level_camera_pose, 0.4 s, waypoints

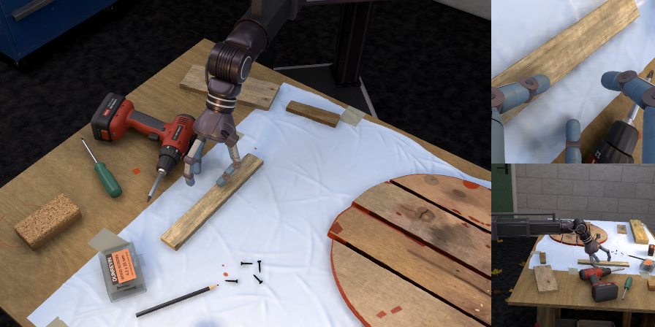R -85 885 752, -23 85 -48, -97 -15 20, 63, tips 0 -36 146, 36 21 147, -36 21 147. Camera 918, 0 75 67, 100 0 0
R479721438477585452403485520063t500500500i500500500m500500500

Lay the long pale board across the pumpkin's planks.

R480715436468575442405477522079t500478502
